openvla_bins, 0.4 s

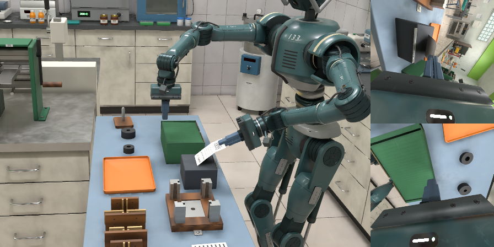R -77 -29 1831, -5 92 38, -99 0 -15, 0. L 126 67 1630, -92 39 3, -37 -84 -38, 0. Base. Camera 1656, 4 -93 -37

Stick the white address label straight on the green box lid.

128 128 128 128 128 128 0 94 88 169 128 126 127 1 128 128 128
